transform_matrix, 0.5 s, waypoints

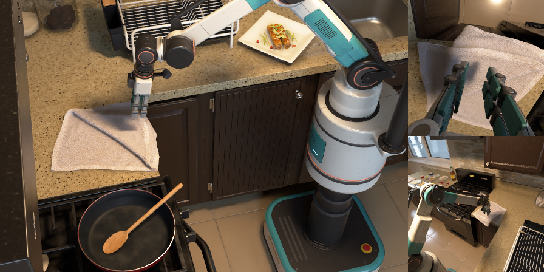R 751 -140 1024, 17 -1 -99, 11 99 0, 32. Camera 892 1272 2446, -17 -65 -74, -97 25 1
matrix: -0.980 0.105 0.171 0.751 0.104 0.994 -0.015 -0.140 -0.171 0.003 -0.985 1.024; gripper: 0.032

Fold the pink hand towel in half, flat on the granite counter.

matrix: -0.985 -0.002 0.175 0.752 -0.003 1.000 -0.003 -0.280 -0.175 -0.003 -0.985 0.982; gripper: 0.035
